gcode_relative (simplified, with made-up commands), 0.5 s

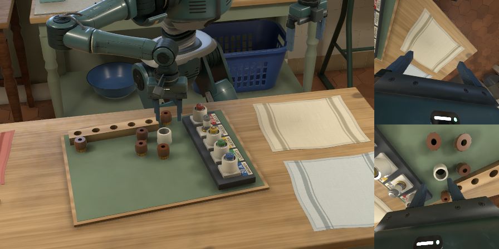R 358 -342 913, -1 0 -100, -60 -80 0, 51. L 475 75 1072, 0 0 -100, 0 100 0, 110. Base. Camera 1544 -1116 1849, -67 48 -56, 59 81 -2

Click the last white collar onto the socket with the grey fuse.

T1 G91 G1 X-1.4 Y-13.8 Z-18.0
